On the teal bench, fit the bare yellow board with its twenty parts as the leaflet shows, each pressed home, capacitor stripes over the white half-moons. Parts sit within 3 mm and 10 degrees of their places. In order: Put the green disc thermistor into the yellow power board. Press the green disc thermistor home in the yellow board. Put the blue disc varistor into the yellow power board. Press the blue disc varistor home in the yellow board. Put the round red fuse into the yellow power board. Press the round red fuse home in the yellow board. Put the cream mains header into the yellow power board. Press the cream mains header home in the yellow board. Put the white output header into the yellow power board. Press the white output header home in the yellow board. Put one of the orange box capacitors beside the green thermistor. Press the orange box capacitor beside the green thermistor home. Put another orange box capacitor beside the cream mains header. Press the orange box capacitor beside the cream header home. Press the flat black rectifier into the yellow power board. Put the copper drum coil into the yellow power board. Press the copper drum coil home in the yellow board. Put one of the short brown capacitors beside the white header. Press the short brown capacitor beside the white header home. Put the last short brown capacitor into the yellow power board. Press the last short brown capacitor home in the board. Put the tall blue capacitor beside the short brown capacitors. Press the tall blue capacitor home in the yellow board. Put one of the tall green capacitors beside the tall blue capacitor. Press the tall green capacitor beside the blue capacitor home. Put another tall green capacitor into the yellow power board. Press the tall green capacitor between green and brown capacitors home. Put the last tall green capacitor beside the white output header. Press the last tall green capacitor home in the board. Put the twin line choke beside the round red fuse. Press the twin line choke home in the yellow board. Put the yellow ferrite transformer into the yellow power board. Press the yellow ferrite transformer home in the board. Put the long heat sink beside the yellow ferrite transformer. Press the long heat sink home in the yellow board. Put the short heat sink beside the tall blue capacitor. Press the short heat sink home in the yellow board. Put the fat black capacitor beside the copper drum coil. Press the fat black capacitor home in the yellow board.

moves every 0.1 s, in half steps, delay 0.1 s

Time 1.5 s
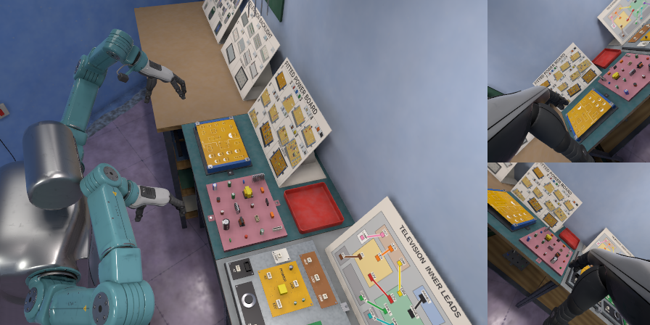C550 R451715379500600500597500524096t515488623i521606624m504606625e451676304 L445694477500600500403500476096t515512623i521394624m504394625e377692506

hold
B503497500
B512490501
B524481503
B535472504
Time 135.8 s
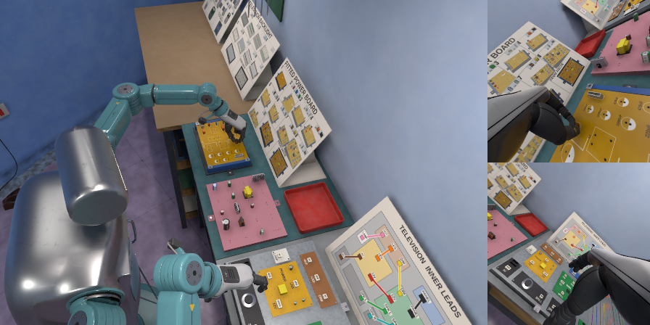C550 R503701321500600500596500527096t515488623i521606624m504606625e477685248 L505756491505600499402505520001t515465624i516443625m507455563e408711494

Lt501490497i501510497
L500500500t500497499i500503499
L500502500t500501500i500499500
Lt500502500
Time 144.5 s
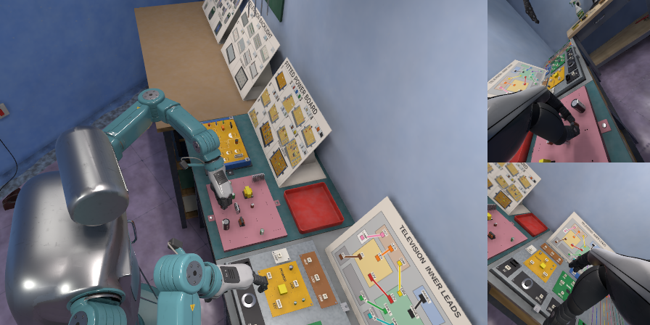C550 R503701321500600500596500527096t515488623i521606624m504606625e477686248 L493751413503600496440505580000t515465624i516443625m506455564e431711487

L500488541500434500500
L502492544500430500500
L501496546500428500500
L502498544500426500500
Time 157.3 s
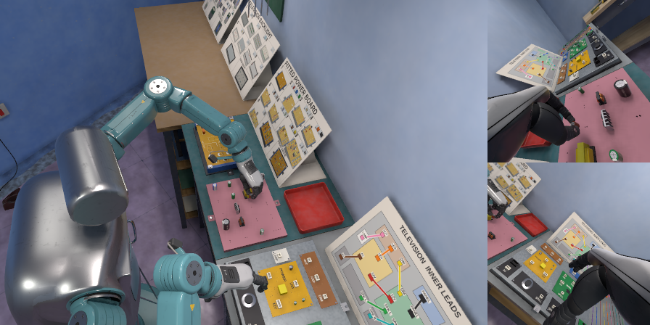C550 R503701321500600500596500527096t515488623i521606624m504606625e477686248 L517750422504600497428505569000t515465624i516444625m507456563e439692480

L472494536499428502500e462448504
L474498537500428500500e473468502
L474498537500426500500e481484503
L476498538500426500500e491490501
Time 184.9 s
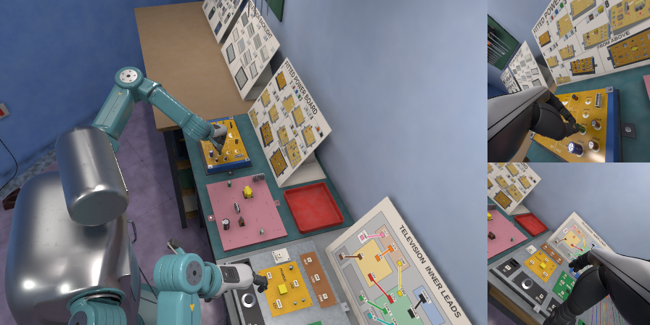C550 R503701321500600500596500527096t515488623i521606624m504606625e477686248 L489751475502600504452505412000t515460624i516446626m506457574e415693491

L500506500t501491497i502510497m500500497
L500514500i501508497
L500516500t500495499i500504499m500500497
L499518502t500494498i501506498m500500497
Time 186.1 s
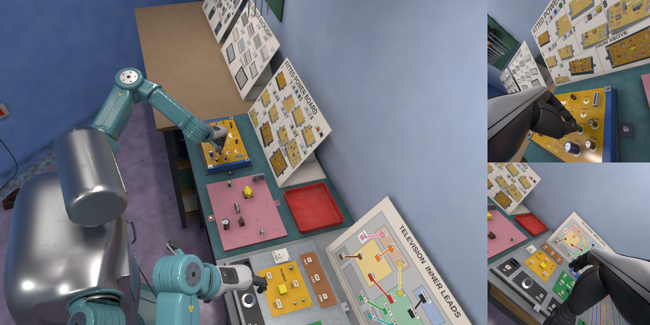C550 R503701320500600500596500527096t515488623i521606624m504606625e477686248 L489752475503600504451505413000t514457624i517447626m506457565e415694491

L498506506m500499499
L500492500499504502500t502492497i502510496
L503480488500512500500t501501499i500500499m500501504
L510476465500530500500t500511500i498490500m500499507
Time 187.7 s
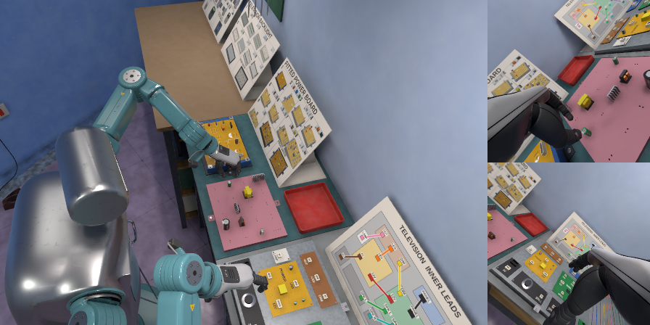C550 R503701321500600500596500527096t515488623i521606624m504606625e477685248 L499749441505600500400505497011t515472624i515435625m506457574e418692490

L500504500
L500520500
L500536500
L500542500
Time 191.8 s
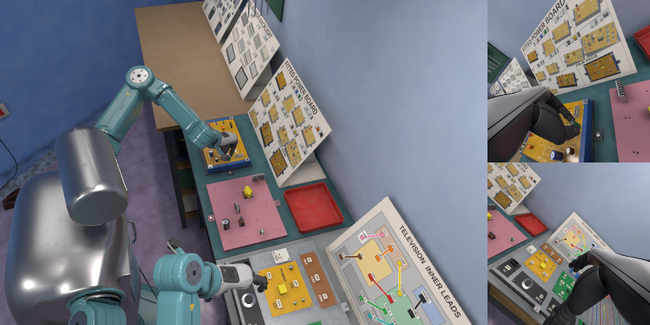C550 R503701321500600500596500527096t515488623i521606624m504606625e477686248 L497747463503600504447505416001t515465624i516442625m507455563e427688486

L498508558500426500500e535504484
L499516549502436501500e532508485
L499526534502456501500
L500528517502478501500
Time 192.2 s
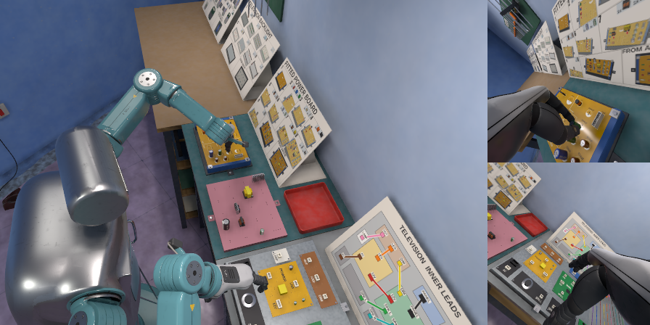C550 R503701321500600500596500527096t515488623i521606624m504606625e477686248 L497749475501600505496505400001t515465624i516442625m507455563e433689483

L500524506502492501500
L499518502
L500512500500500500500
L500508500
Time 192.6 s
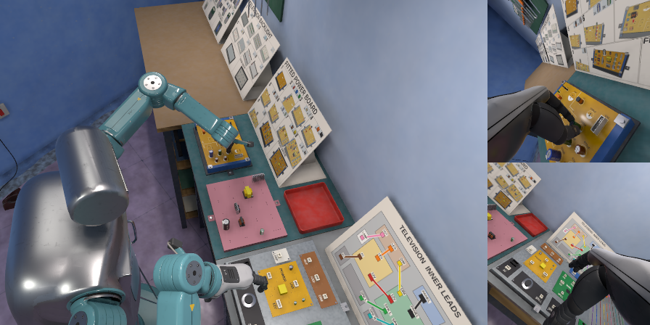C550 R503701321500600500596500527096t515488623i521606624m504606625e477686248 L497754477500600506506506400001t515465624i516442625m507455563e436691482

hold
hold
Lt501494498i501506498
Lt500501500i500501500
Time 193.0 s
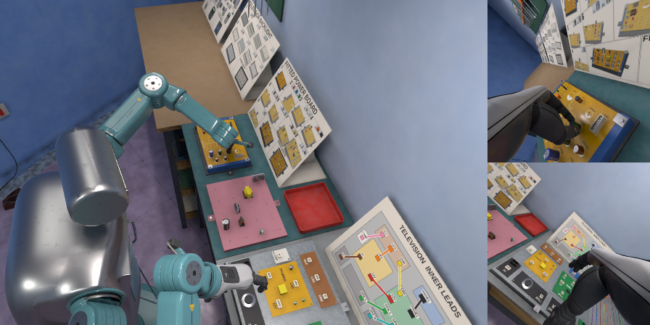C550 R503701321500600500596500527096t515488623i521606624m504606625e477686248 L497755477500600505506505400001t515465624i516442625m507455563e436692482

Li500499500
Lt500501500i500498500
L500502500t500502500i500498500
Lt500502500i499498500
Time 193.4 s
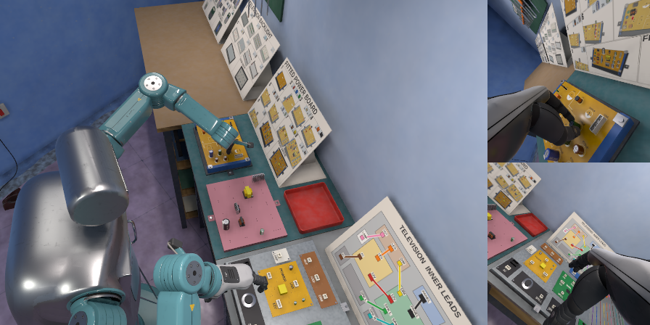C550 R503701321500600500596500527096t515488623i521606624m504606625e477686248 L497755477500600505506505400004t515466624i516440625m507455563e436692482

Lt500502500
L500500500i499498500m500501504
L500490500498502499500t500501500i500498500
L501474503498508499500m500501508
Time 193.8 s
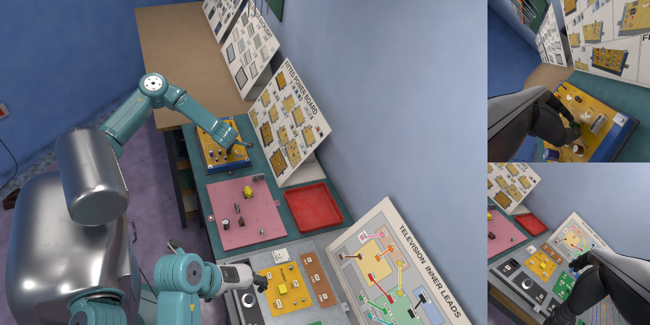C550 R503701321500600500596500527096t515488623i521606624m504606625e477686248 L497755477499600505506505400007t515469624i515438625m507456565e436692482

L501472503498508499500t500496500i501505500m500500509
L501484503500504500500
Lt500496500i500506500
Lt500496500i500506500
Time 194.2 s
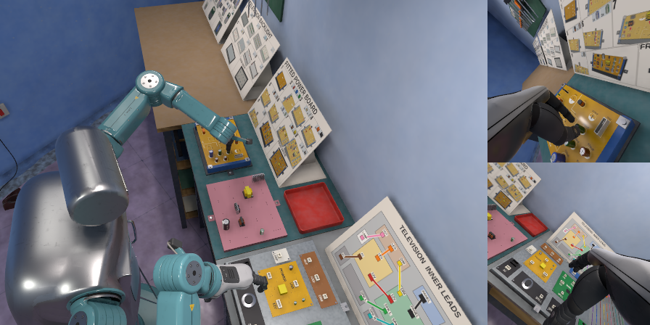C550 R503701321500600500596500527096t515488623i521606624m504606625e477686248 L497751478500600504502504400002t515466624i516441626m507456574e434690483

Lt500496500i500505500
Li501506499
Lt500496500
Lt500496500
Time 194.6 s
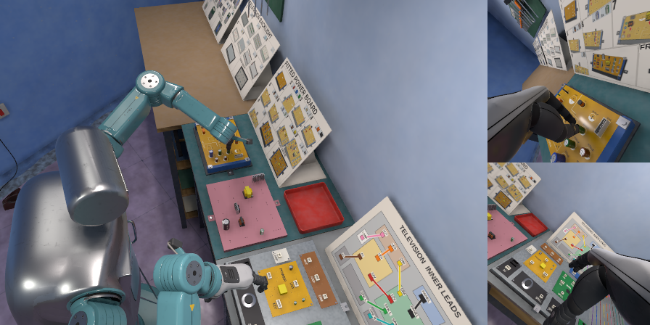C550 R503701321500600500596500527096t515488623i521606624m504606625e477686248 L497751478500600505502505400000t515462624i517448625m507456574e434690483

L500504500t500496500
L500510500t500498500
L500514500t500496499i500504499m500500498
L498516499i501505499m500500497
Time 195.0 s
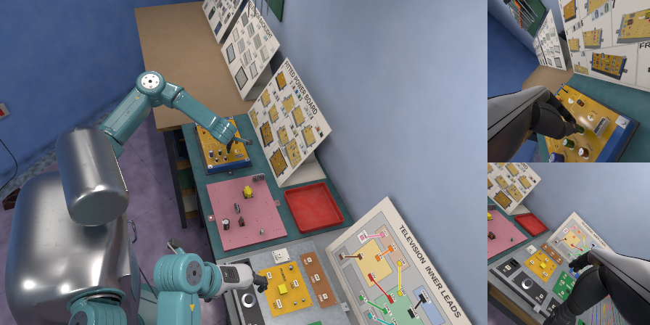C550 R503701321500600500596500527096t515488623i521606624m504606625e477686248 L497752478500600505502505400000t515460625i517447625m507456574e434691483

L498520499t501493497i501509497m500500497
L499526502t501490496i502512495m500500497
L499526502i502512496m500500497
Lm500500497
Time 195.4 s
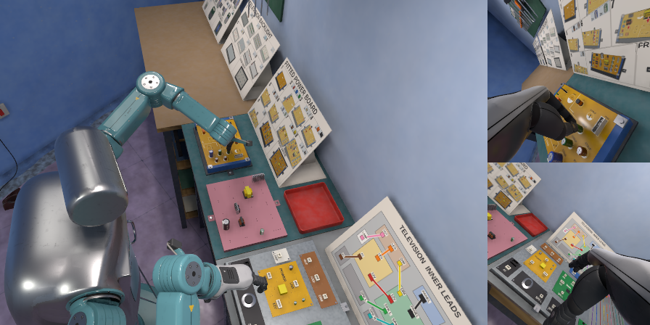C550 R503701320500600500596500527096t515488623i521606624m504606625e477686248 L497752477501600505502505400000t515458624i517448625m507456571e434691483

Lm500500497
Lm500500497
Lm500500497
L498522504m500500497
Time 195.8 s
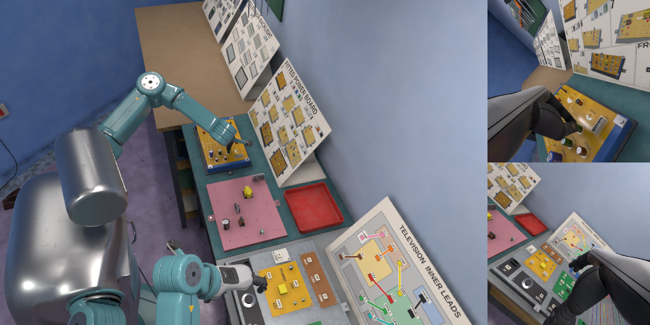C550 R503701320500600500596500527096t515488623i521606624m504606625e477686248 L497752477501600505502505400000t514458624i517449626m507456567e434691483

L498512504m500500497
L497500501e498492499
L501486492499504502500t501496499i501505498m500500501e502486494
L508476475500510500500t501505500i499492501m500500506e508484490
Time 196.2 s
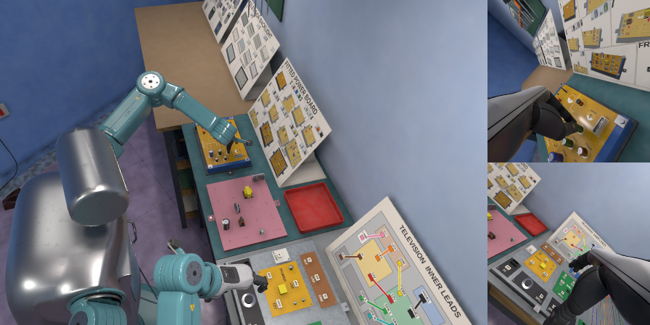C550 R503701321500600500596500527096t515488623i521606624m504606625e477686248 L497752477500600504502504400000t514459624i517450625m507456564e434691483

L519476443500520500500t501511500i499491499m500500509e520482482
L529486413500530500500t500510500i498485501m500500509e538484470
L539494388500538500500t500508500i499488499e549486459
L542500377500544500500i499492500e556490452
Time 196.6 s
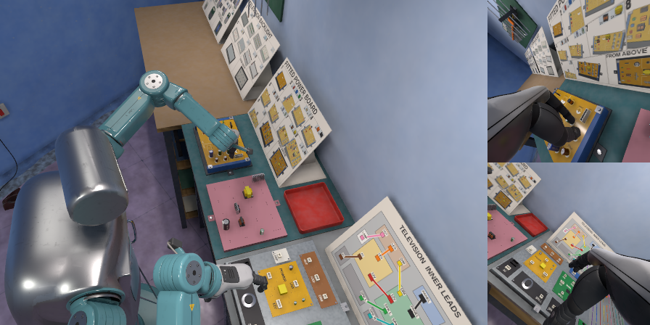C550 R503701321500600500596500527096t515488623i521606624m504606625e477685248 L502748464501600505485505401006t515469624i516440626m507456573e438687479

L542500370500546500500e560490442
L541502372500546500500e557492439
L543500373498544499500e554494436
L543500373498544499500e551498434
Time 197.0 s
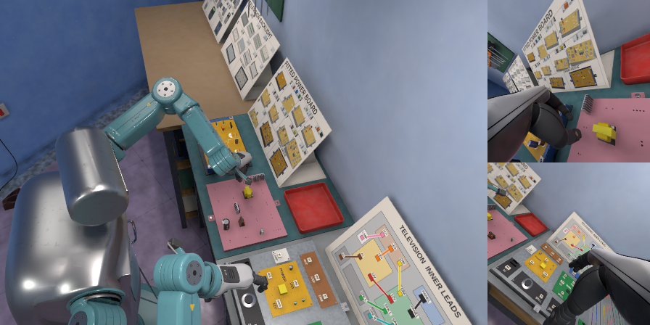C550 R503701321500600500596500527096t515488623i521606624m504606625e477685248 L511748437502600505453505412011t515471624i515435625m507456575e451685468

L544500371500546500500e548500431
L543502373500546500500e545504427
L541500378498542499500e536504433
L536500390498538499500e530506437
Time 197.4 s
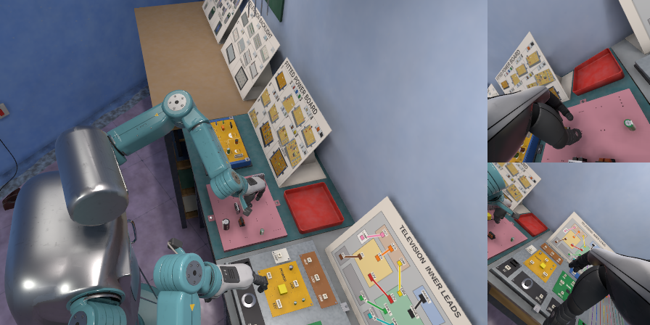C550 R503701321500600500596500527096t515488623i521606624m504606625e477685248 L522748407503600504425505434011t515471624i515435625m507456575e463685449

L529504413499532497500e523508449
L522508440499522497500
L512504470498512499500
L504500491
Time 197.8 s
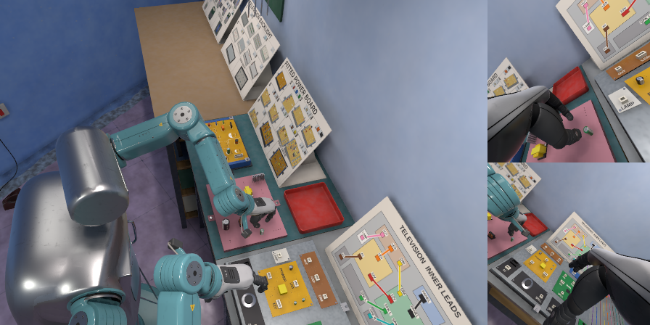C550 R503701321500600500596500527096t515488623i521606624m504606625e477686248 L526749393504600503415505447011t515471624i515435625m507456575e467687441

hold
hold
L502520501
L500536500
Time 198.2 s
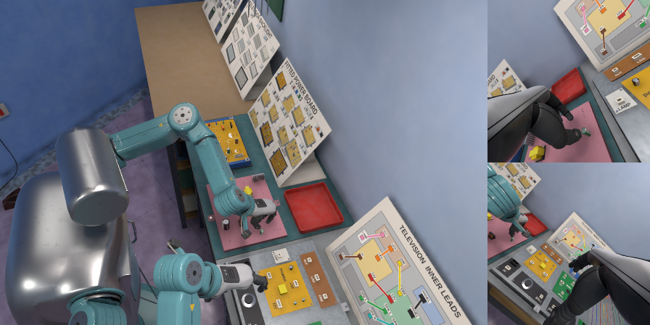C550 R503701321500600500596500527096t515488623i521606624m504606625e477686248 L527749393504600502415505448011t515471624i515435625m507456575e467687441

L499542502
L499538502
L500530500
L500520500
